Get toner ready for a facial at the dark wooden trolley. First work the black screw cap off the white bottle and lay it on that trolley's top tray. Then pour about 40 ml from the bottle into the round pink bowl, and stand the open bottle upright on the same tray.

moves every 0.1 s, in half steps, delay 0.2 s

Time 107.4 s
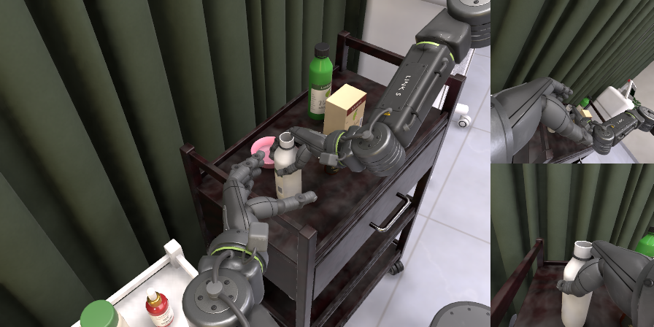C547 R508655391434575497465473590026t518518604i516556605m505556609r488562602l475555592e595600419 L507609340574518565566501424080t513507604i518414605m504414605r489414602l477416588e536592237

Ri500501500m499501500r500501500l500501500
Rt499498500i500502500m500502499r500502500l500502500
Rt499498500i500503500m500502499r500503500l500503500
Rt499498500i499503500m500503499r500503500l500503500
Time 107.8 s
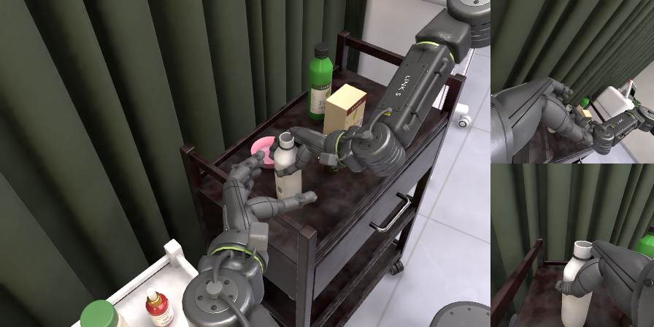C547 R508656391434575497465473590030t519515604i517558604m504559609r488563602l474556592e594600419 L507609340574518565566501424080t513507604i518414605m504414605r489414602l477416588e536592237

Rt497491500i500509501m500509498r500508500l501511500
Rt495485500i501515501m500516497r501512500l500516501
Rt495483500i501518501m499517498r501516500l502518499
Rt497484499i501516500m499517498r501517500l502513497
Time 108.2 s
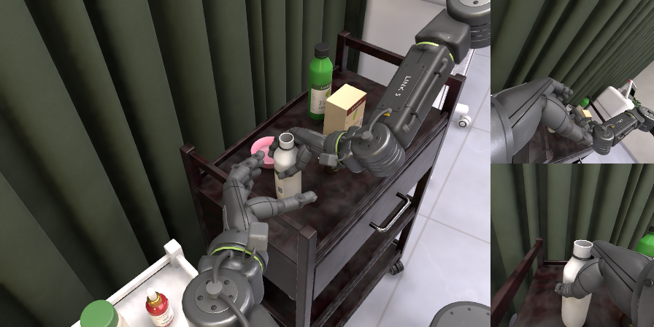C547 R508656391434575497465473590055t515504605i517571606m504571607r488574602l474572593e595600419 L507609340574518565566501424080t513507604i518414605m504414605r489414602l477416588e536592237

Rt499489498i500513499m499515499r501511500l502510496
Ri501509499r501507500
Rl500507496
Rt499499500m500501500
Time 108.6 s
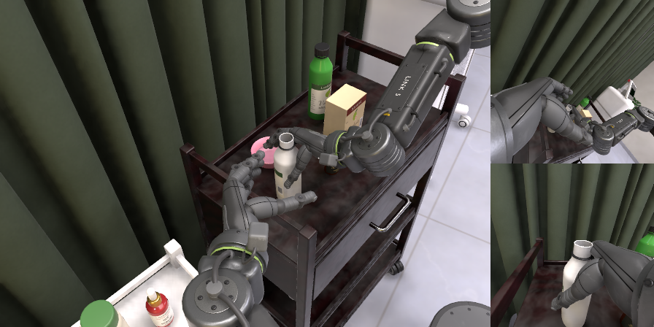C547 R508656391434575497465473590081t513491603i517586605m503588605r489588602l477583589e595600419 L507609340574518565566501424080t513507604i518414605m504414605r489414602l477416588e536592237

hold
hold
hold
hold
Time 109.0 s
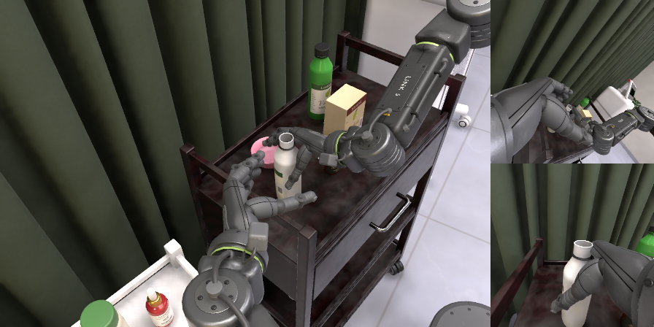C547 R508656391434575497465473590081t512490603i518588605m503589605r489590602l477585587e595600419 L507609340574518565566501424080t513507604i518414605m504414605r489414602l477416588e536592237

hold
hold
hold
hold
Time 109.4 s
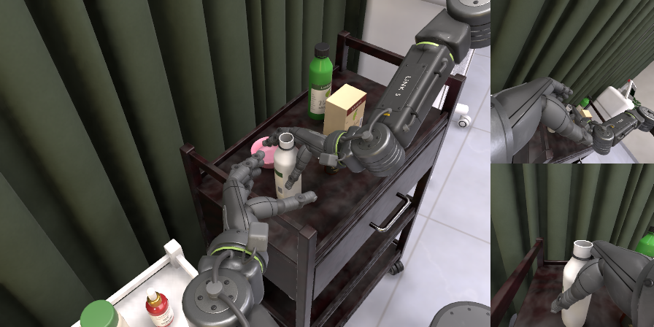C547 R508656391434575497465473590081t512490603i518588605m503589605r489590602l477585587e595600419 L507609340574518565566501424080t513507604i518414605m504414605r489414602l477416588e536592237

R504498501
R509496502e498492501
R520494505
R529488508
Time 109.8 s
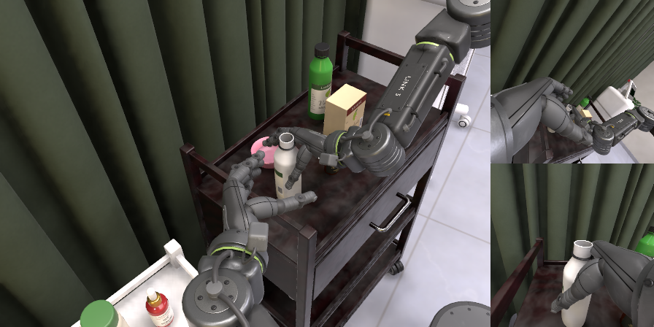C547 R508656391434575497465473590081t512490603i518588605m503589605r489590602l477585587e595599419 L507609340574518565566501424080t513507604i518414605m504414605r489414602l477416588e536592237

R543480513
R552470517
R560454521e527448538
R565438525e526410534 Le499502502
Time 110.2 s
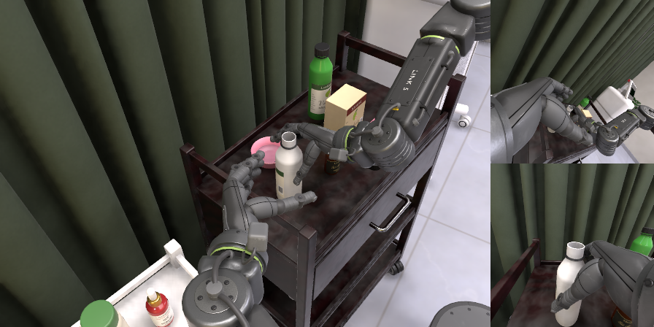C547 R514653392434575497465473590081t512490603i518588605m503589605r489590602l477586587e598597423 L507609340574518565566501424080t513507604i518414605m504414605r489414602l477416588e536592237

R564416530e529384531
R562402530e537382527
R556398528e545396527
R547402526e548414524
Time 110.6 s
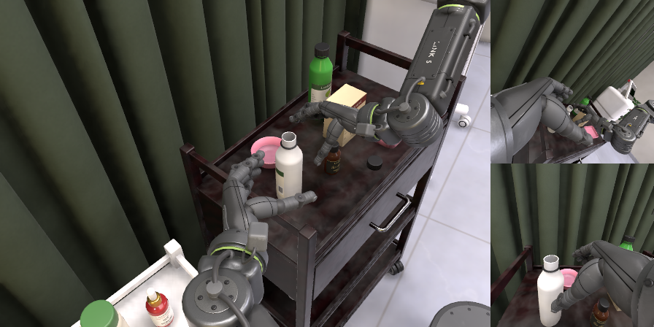C547 R525639397434575497465473590081t512490603i518588605m503589605r489590602l477586587e603581429 L507609340574518565566501424080t513507604i518414605m504414605r489414602l477416588e536592237

R535422521e543438519
R525444514
R514466506
hold
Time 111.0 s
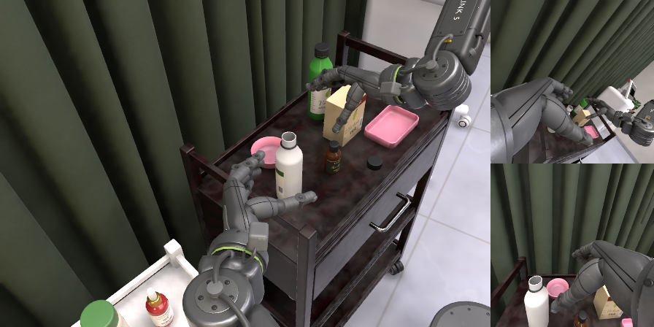C547 R530627400434575497465473590081t512490603i518588605m503589605r489590602l477586587e610569433 L507609340574518565566501424080t513507604i518414605m504414605r489414602l477416588e536592237

hold
hold
hold
hold
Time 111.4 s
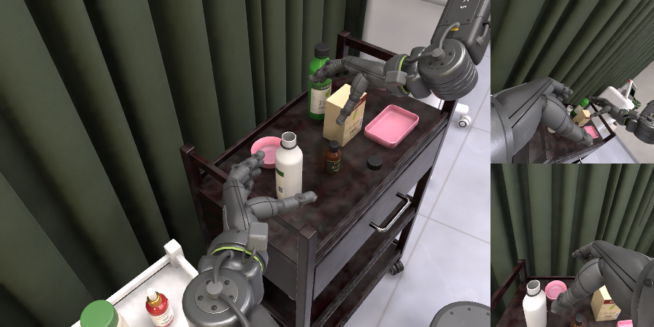C547 R530626400434575497465473590081t512490603i518588605m503589605r489590602l477586587e611568433 L507609340574518565566501424080t513507604i518414605m504414605r489414602l477416588e536592237

hold
hold
hold
hold
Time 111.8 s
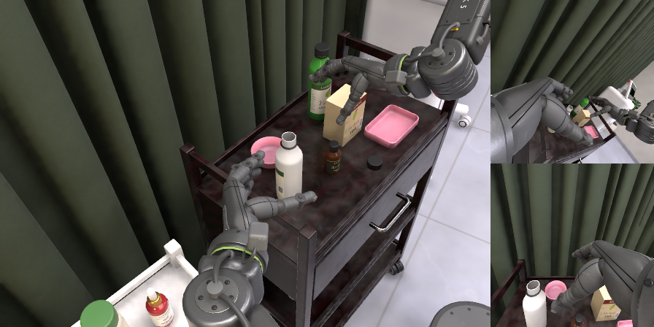C547 R530626400434575497465473590081t512490603i518588605m503589605r489590602l477586587e611568433 L507609340574518565566501424080t513507604i518414605m504414605r489414602l477416588e536592237

hold
hold
hold
hold
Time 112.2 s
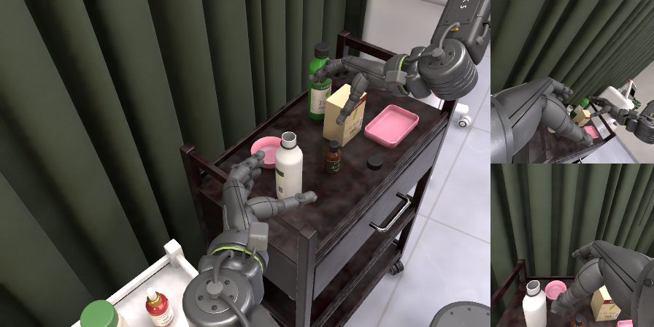C547 R530626400434575497465473590081t512490603i518588605m503589605r489590602l477586587e611568433 L507609340574518565566501424080t513507604i518414605m504414605r489414602l477416588e536592237

hold
hold
hold
hold
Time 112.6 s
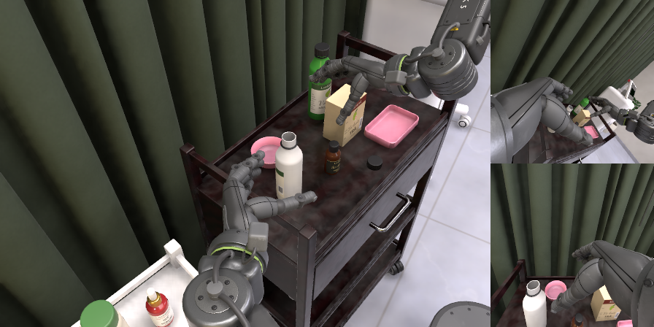C547 R530626400434575497465473590081t512490603i518588605m503589605r489590602l477586587e611568433 L507609340574518565566501424080t513507604i518414605m504414605r489414602l477416588e536592237

done
